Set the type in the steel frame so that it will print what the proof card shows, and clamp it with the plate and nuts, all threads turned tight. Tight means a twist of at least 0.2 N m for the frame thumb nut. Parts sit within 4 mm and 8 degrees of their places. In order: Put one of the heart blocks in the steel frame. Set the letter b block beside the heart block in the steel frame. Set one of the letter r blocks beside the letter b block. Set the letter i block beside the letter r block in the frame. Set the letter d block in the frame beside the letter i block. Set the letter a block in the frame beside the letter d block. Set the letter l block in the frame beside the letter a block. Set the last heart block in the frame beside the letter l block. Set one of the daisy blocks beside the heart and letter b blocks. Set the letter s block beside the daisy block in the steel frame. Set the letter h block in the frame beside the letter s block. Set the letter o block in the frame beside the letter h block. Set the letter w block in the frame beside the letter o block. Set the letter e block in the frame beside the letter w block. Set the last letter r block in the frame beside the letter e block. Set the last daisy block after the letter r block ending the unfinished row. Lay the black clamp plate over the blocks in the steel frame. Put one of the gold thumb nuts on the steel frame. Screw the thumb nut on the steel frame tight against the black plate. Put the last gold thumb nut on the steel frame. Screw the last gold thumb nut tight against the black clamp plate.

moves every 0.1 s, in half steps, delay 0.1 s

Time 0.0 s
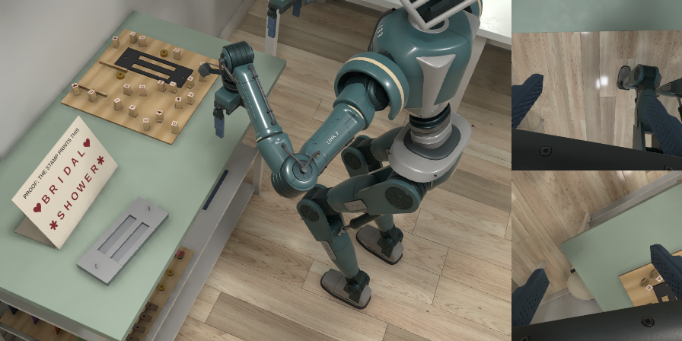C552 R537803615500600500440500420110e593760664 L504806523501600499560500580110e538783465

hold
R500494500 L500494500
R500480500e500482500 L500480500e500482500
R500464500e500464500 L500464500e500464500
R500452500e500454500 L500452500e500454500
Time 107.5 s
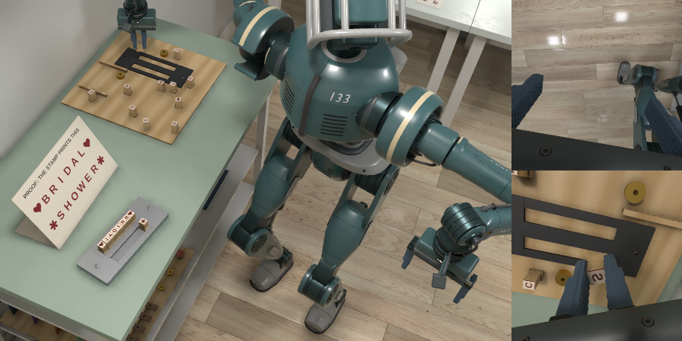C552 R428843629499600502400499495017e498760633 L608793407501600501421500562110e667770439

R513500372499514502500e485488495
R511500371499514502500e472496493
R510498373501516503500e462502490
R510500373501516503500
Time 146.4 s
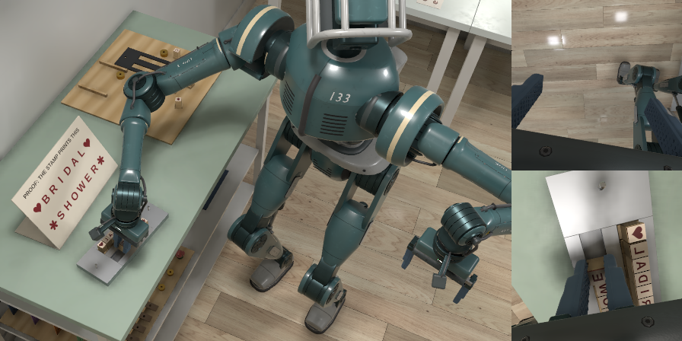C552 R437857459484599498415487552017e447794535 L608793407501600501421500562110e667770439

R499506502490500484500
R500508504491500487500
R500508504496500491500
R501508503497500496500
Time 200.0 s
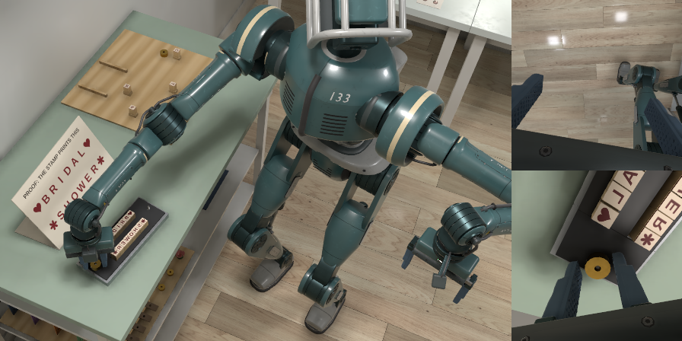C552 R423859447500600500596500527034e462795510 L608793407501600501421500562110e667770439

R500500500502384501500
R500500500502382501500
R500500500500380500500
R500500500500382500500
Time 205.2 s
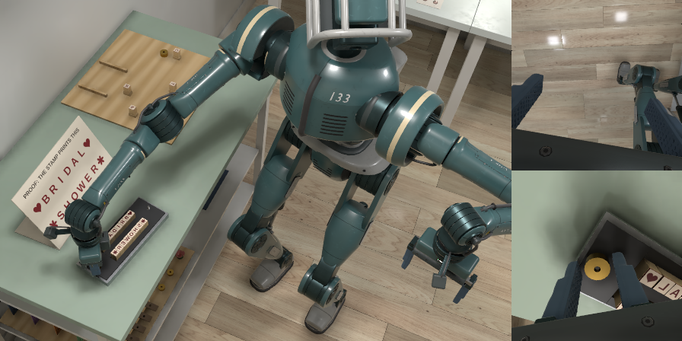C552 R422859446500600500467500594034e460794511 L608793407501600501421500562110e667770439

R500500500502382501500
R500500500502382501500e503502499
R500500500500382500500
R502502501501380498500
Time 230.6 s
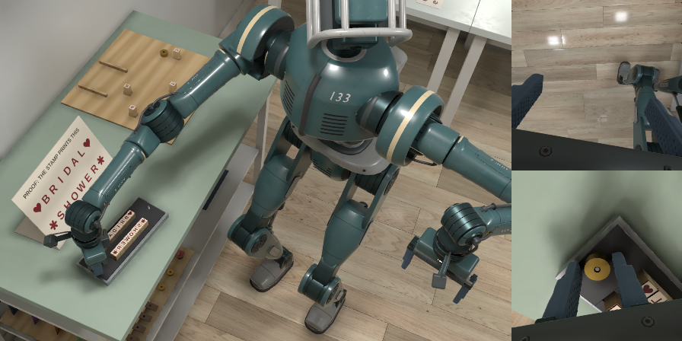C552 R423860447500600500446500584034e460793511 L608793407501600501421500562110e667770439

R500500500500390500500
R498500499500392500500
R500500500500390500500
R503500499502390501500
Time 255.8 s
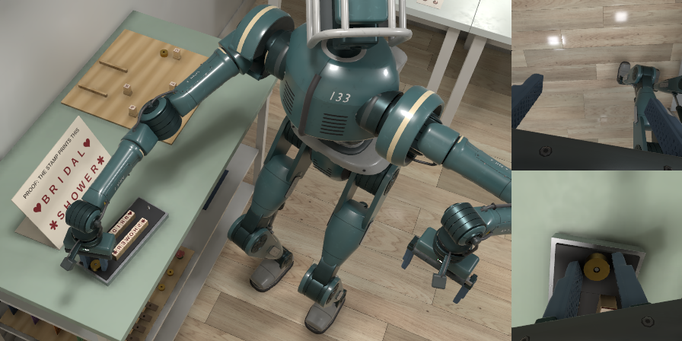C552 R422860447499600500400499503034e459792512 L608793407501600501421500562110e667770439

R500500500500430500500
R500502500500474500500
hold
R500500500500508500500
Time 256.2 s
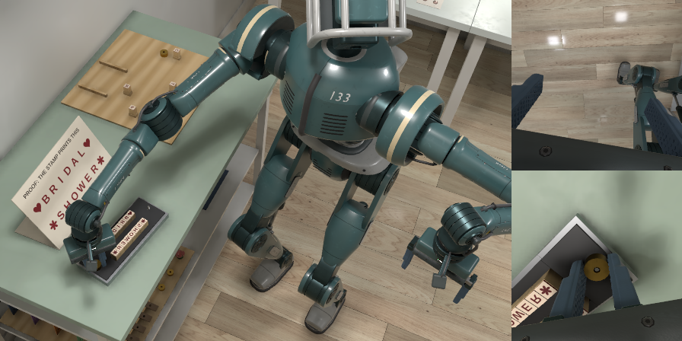C552 R423860447500600499412500452025e459792511 L608793407500600501421500562110e667770439

R500500500500548500500
R500500500500592500500
R501500498498614499500
R498500499498614499500
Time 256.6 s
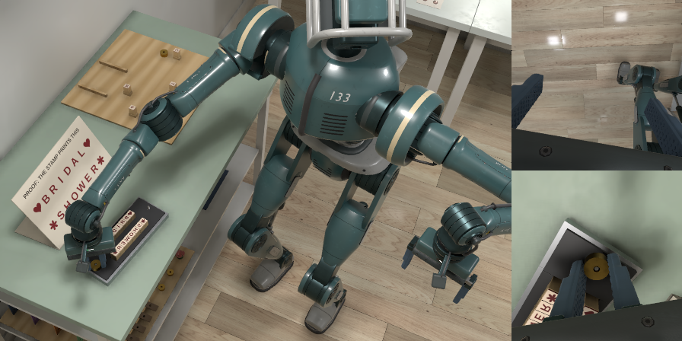C552 R422860447500600500401500484025e460792511 L608793407501600501421500562110e667770439

R500500500500588500500
R500500500499560502500
R500500500499544502500
R500500500500540500500
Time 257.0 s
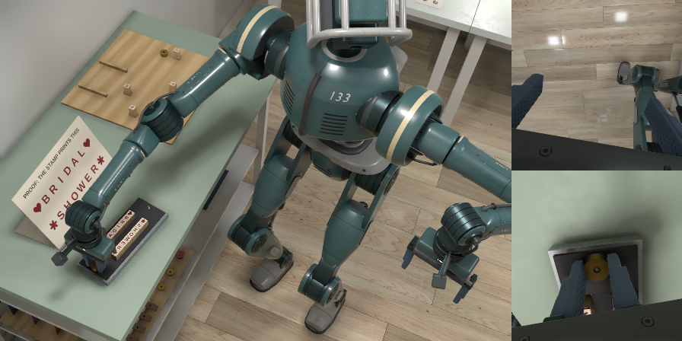C552 R422860446500600500412500547024e460792511 L608793407501600501421500562110e667770439

R500500500500540500500
R498500499498540499500
R500500500498540499500
R500500500500540500500
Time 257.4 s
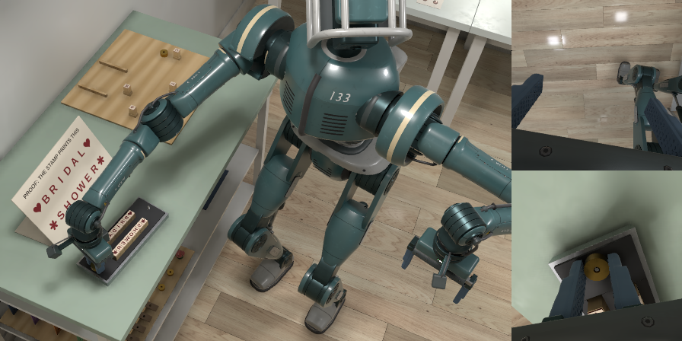C552 R422860446500600500429500570025e460793511 L608793407501600501421500562110e667770439

R500500500500540500500
R500500500500540500500
R500500500500540500500
R500500500500544500500
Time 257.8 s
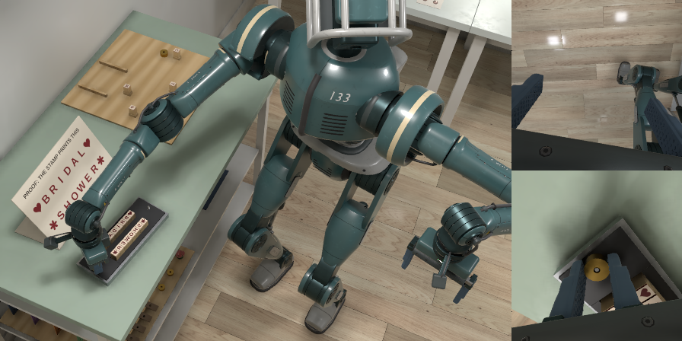C552 R422860447500600500452500588025e460793511 L608793407501600501421500562110e667770439

R500500500498572499500
R500500500498602499500
R500500500498618499500
R500500500498616499500
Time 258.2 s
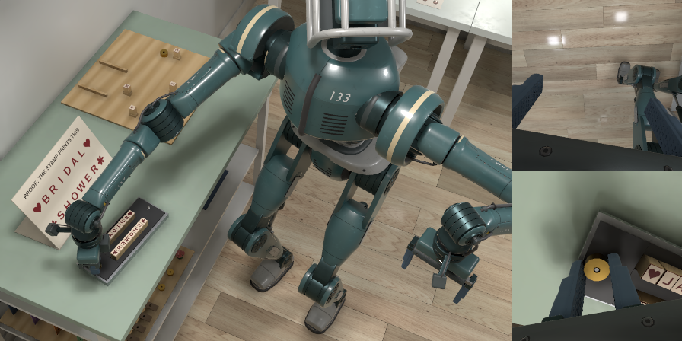C552 R422860447500600500501500600026e460793511 L608793407501600501421500562110e667770439

R500500500498588499500
R501500498500558500500
R498500499500544500500
R498500499498540499500
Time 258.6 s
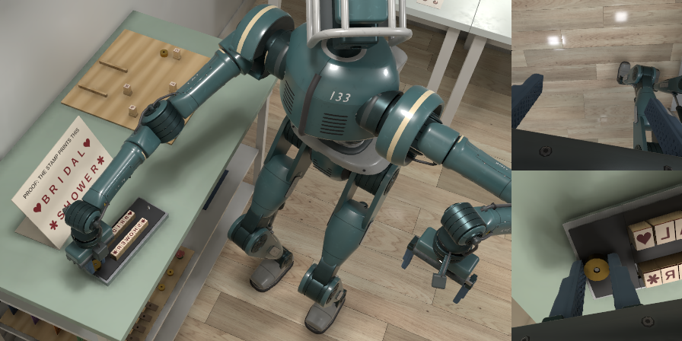C552 R423860447500600501561500579025e461793510 L608793407501600501421500562110e667770439

R498500499498540499500e504508500
R501500498500546500500
R501500498500572500500
R499500497497592501510
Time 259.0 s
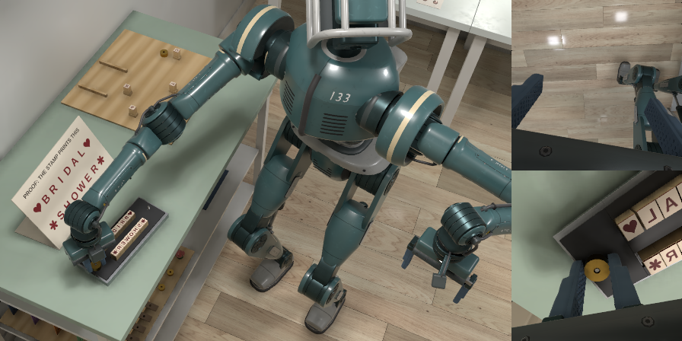C552 R423860447500600501583499556025e462794510 L608793407501600501421500562110e667770439

R498500499497568501509
hold
hold
R500500500500492500500
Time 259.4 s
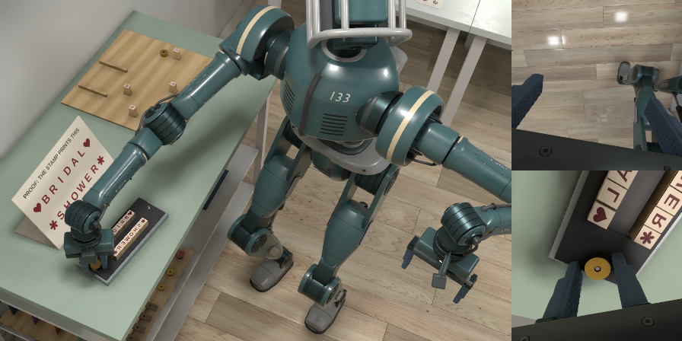C552 R422860447500600500599500514033e462795510 L608793407501600501421500562110e667770439

R500500500500452500500
R500500500502408501500
R500500500502386501500
R500500500502380501500
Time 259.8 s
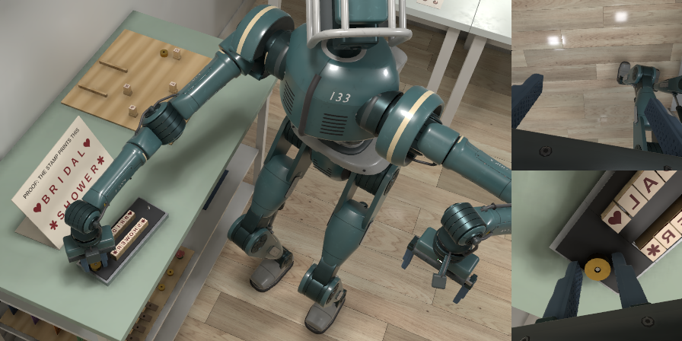C552 R422860447500600500589500546033e461794510 L608793407501600501421500562110e667770439

R500500500502382501500
R500500500502380501500
R500502500502380501500
R500502500500380500500
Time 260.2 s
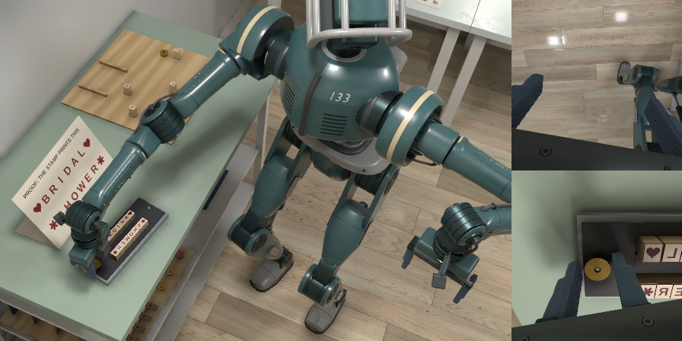C552 R422860447500600500521500598033e461793510 L608793407501600501421500562110e667770439

R500500500500382500500
R500498500502382501500
R500500500502380501500
R501500498502380501500
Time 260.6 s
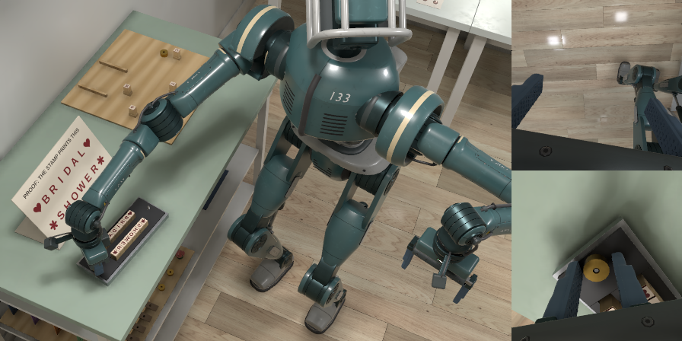C552 R422860447499600500439500579033e460792511 L608793407501600501421500562110e667770439

R500500500500382500500
R500500500500380500500e501504498
R500500500502382501500
R502502501502390501478
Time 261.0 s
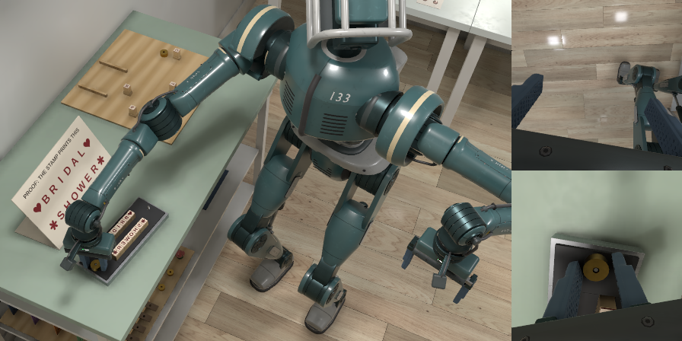C552 R422860446500600499400500503033e459792511 L608793407500600501421500562110e667770439

R500500500500430500500
R500500500500474500500
hold
R500500500500508500500
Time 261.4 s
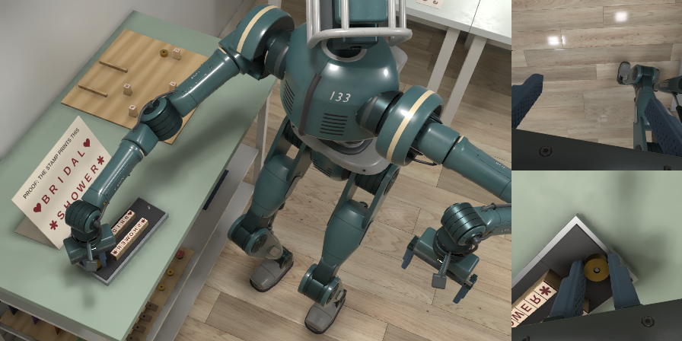C552 R423860447500600499412500452025e459792511 L608793407501600501421500562110e667770439

R500500500500548500500
R500500500500592500500
R501500498498616499500
R498500499497622501500
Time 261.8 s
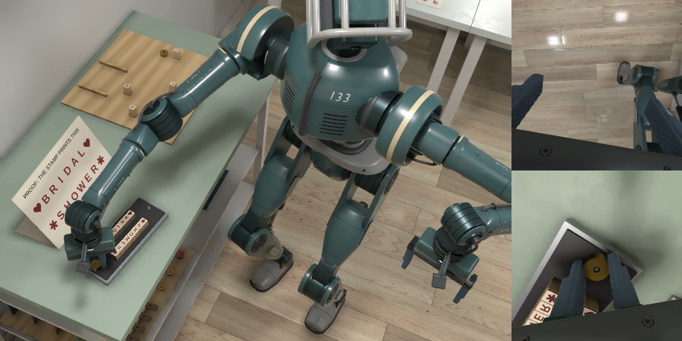C552 R423860447500600500401500483025e460792511 L608793407501600501421500562110e667770439

R500500500500620500500
R500500500500620500500
R498500499499620502500
R500500500498622499500
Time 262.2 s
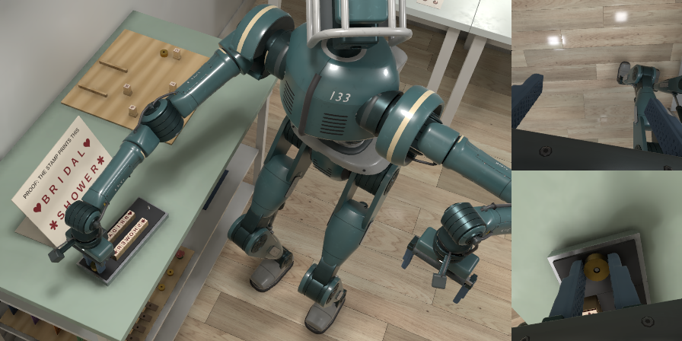C552 R422860447500600500424500565026e460792510 L608793407501600501421500562110e667770439

R500500500498622499500
R500500500500620500500
R500500500500620500500
R498500499498616499500
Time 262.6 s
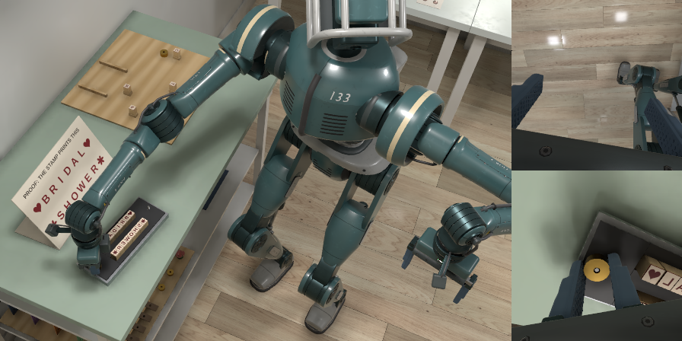C552 R423860447500600500501500600026e461793510 L608793407501600501421500562110e667770439

R498500499498588499500e506506501
R501500498498558499500
R501500498497544501500
R499500497499540502500
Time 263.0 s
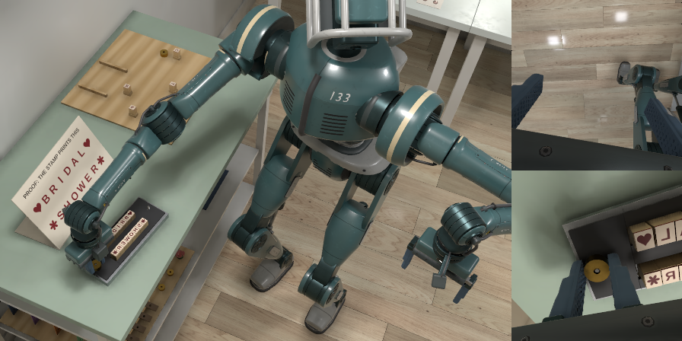C552 R422860447500600501562499579025e461793510 L608793407501600501421500562110e667770439

R498500499500540500500
R499500497498546499500
R498500499498572499500
R498500499497592501500
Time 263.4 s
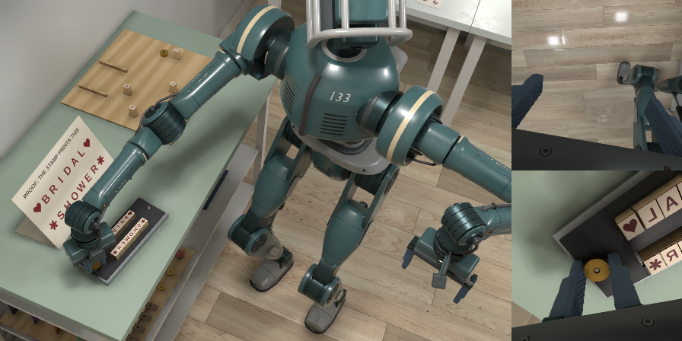C552 R423860447500600501583499556025e462794510 L608793407500600501421500562110e667770439

R499500497499566502500
R498500499500528500500
hold
hold
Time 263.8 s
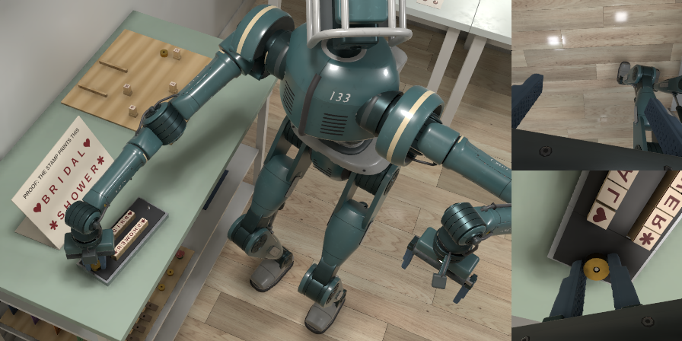C552 R423860447500600500599500515025e462794509 L608793407500600501421500562110e667770439

R498500499499502502510
hold
R499500502500500500500
hold
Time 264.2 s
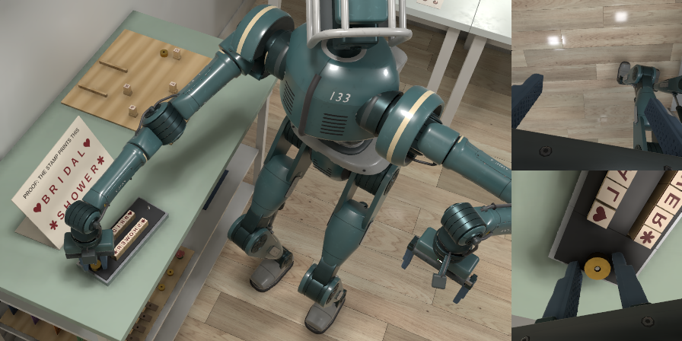C552 R422860446500600500599500514035e462794510 L608793407501600501421500562110e667770439

R500500500500492500500
R501500498500452500500
R500498500502408501500
R500498500502386501500
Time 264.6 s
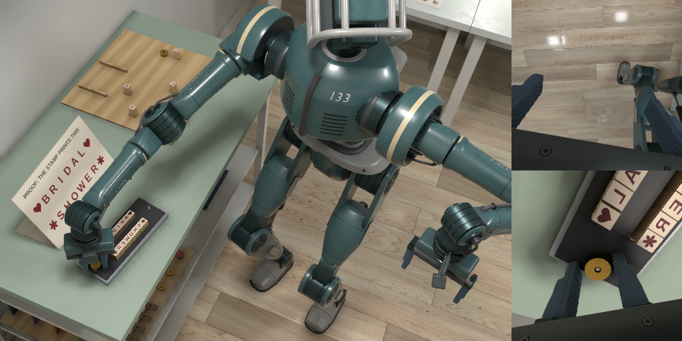C552 R422860446500600500596500529035e461794510 L608793407501600501421500562110e667770439

R502498501502380501500
R502500501502382501500
R500502500502382501500
R498500499502382501500
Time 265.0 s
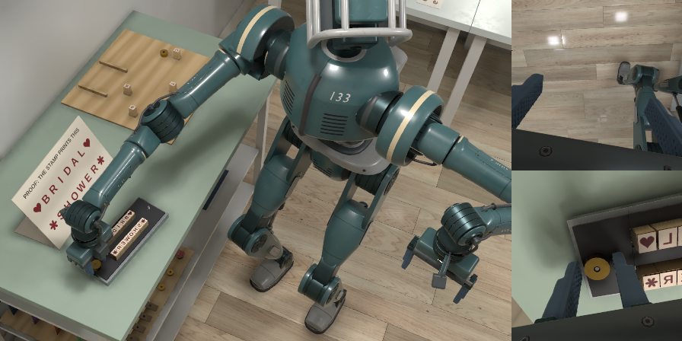C552 R423859447500600500541500591035e460793511 L608793407501600501421500562110e667770439

R500500500500382500500
R500500500500382500500e498504499
R500500500502382501500
R503500499502382501500
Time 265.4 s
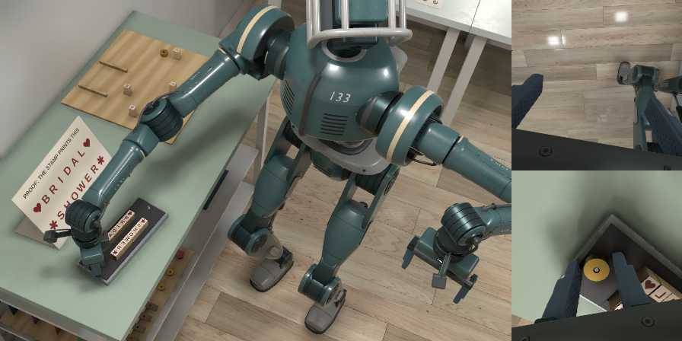C552 R422859447500600500457500590035e460793511 L608793407501600501421500562110e667770439

R500500500502380501500
R500500500502380501500
R500500500500382500500
R500500500500382500500
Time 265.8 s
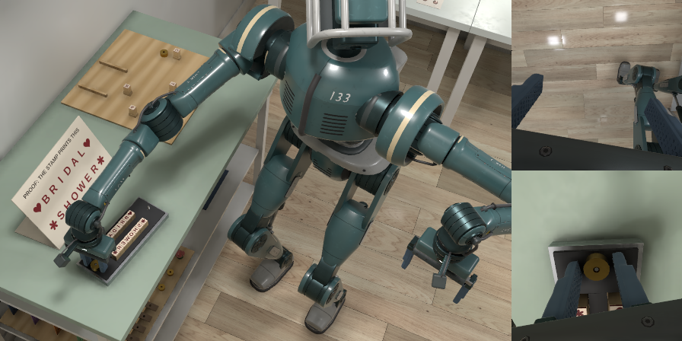C552 R423860447499600500403499525035e460792511 L608793407501600501421500562110e667770439

R500500500502390501477
R500500500502428501500
hold
hold
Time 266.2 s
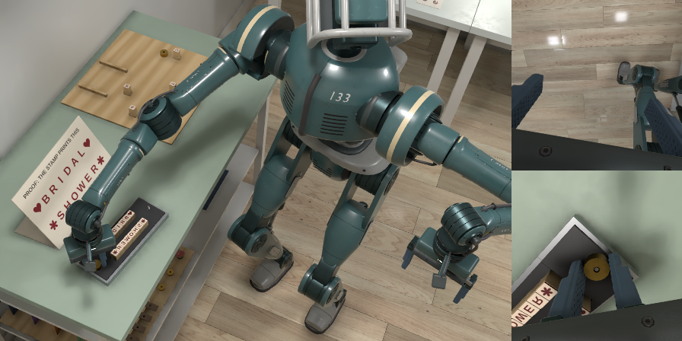C552 R422859447499600500412499453025e459791511 L608793407500600501421500562110e667770439

R500500500500508500500
R500500500498548499500
R500500500498592499500
R499500502498614499500
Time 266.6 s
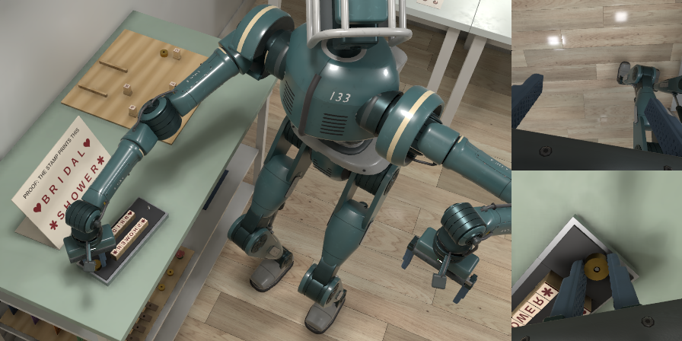C552 R423859446500600500406500465024e459792512 L608793407501600501421500562110e667770439

R500500500500620500500
R498502499500620500500
R498500499500620500500e508506497
R498500499499620502500
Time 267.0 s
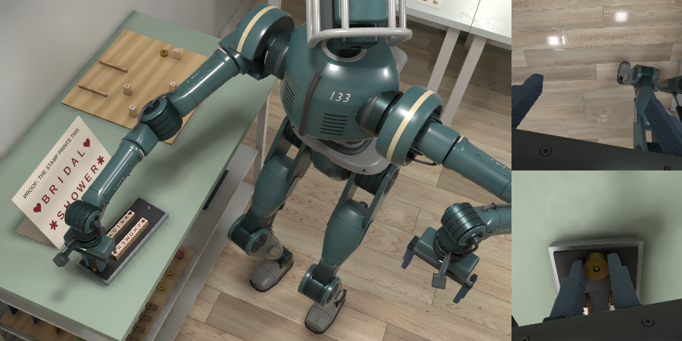C552 R423859447500600500412500547024e460792511 L608793407500600501421500562110e667770439

R500500500498622499500
R500500500498620499500
R500500500500620500500
R500500500500620500500
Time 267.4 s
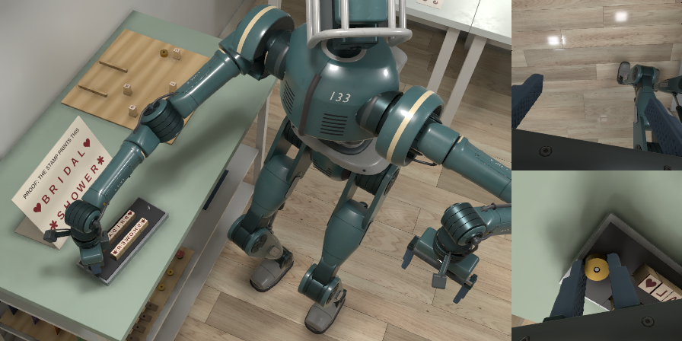C552 R422860447500600500480500598025e460793511 L608793407501600501421500562110e667770439

R500500500498620499500
R500500500498620499500
R500500500498618499500
R501500498498620499500
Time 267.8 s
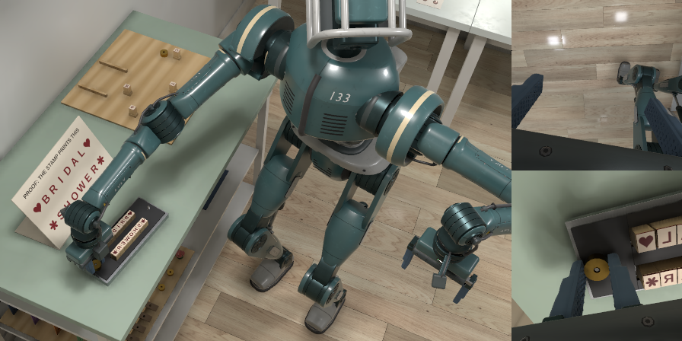C552 R422860447500600501562499578025e461793510 L608793407501600501421500562110e667770439

R499500497497612501508
R498500499499572502500
R500500500500528500500
R500500500
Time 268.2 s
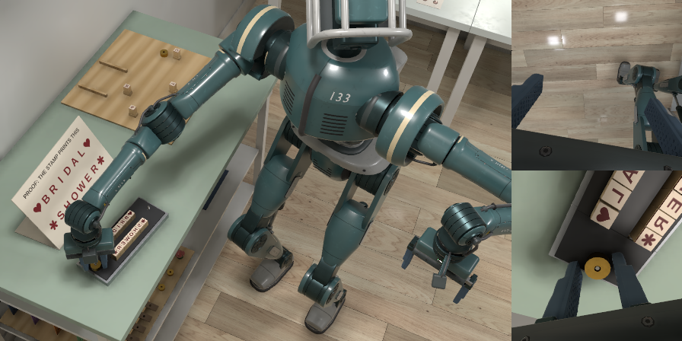C552 R422860447500600500599500516034e461794510 L608793407501600501421500562110e667770439

R500500500500492500500
R500500500500450500500
R500500500500406500500e503504499
R500500500502386501500
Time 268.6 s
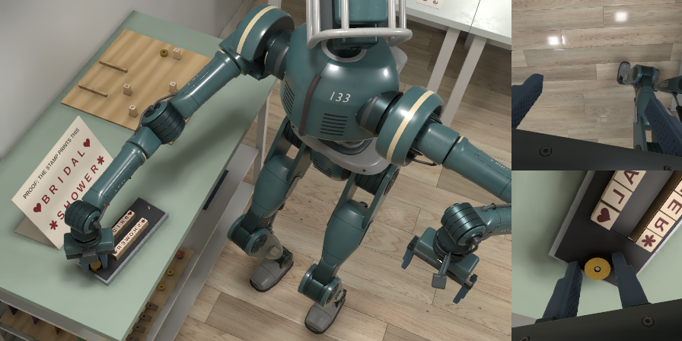C552 R422860447500600500596500528034e461794510 L608793407501600501421500562110e667770439

R502502501502382501500
R498500499502382501500
R498500499502382501500
R501500498500380500500
